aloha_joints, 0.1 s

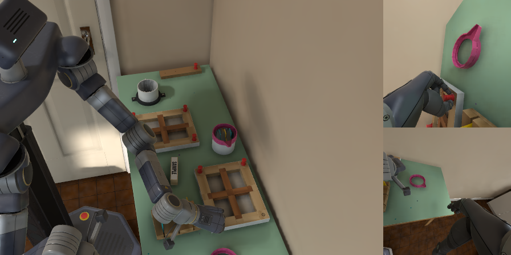R joints 73 45 -47 119 48 -108 22, 406 -336 183, -8 16 -98, 97 -20 -11, 96, tips 15 -12 123, 21 106 124, 4 106 125, -13 107 122, -28 104 102. L joints -23 54 -45 47 -16 -83 36, 605 -37 40, 13 55 -82, -98 18 -4, 5, tips 13 -32 124, 18 -60 126, 6 -45 63, -11 -43 55, -22 -42 51. Torso joints 584. Base. Camera 643 -655 1163, -14 66 -73, 98 22 2
[-0.399, 0.934, -0.787, 0.828, -0.273, -1.442, 0.626, 0.05, 0.013, -0.032, 0.124, 0.018, -0.060, 0.126, 0.006, -0.045, 0.063, -0.011, -0.043, 0.055, -0.022, -0.042, 0.051, 1.269, 0.782, -0.824, 2.074, 0.835, -1.887, 0.377, 1.00, 0.015, -0.012, 0.123, 0.021, 0.106, 0.124, 0.004, 0.106, 0.125, -0.013, 0.107, 0.122, -0.028, 0.104, 0.102, 0.584, 0.000, 0.000, 0.000]

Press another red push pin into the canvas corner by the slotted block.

[-0.399, 0.933, -0.787, 0.828, -0.273, -1.441, 0.627, 0.15, 0.014, -0.026, 0.124, 0.016, -0.067, 0.126, 0.006, -0.044, 0.069, -0.010, -0.042, 0.057, -0.022, -0.041, 0.051, 1.269, 0.781, -0.824, 2.075, 0.835, -1.887, 0.377, 1.00, 0.015, -0.012, 0.123, 0.021, 0.106, 0.124, 0.004, 0.106, 0.125, -0.013, 0.107, 0.122, -0.028, 0.104, 0.102, 0.584, 0.000, 0.000, 0.000]
